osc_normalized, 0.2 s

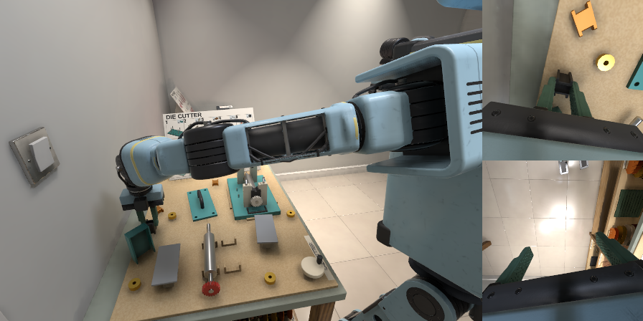R 382 -202 1144, 0 0 -100, 0 100 0, 110. L 403 706 886, 0 0 -100, -18 -98 0, 25. Base. Camera -222 646 1359, 83 -34 -43, -39 -92 -3

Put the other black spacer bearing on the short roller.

[0.000, 0.000, 0.000, 0.000, 0.000, 0.000, -1.00, 0.000, 0.000, 0.175, 0.000, 0.000, 0.000, 0.78, 0.000, 0.000, 0.000]
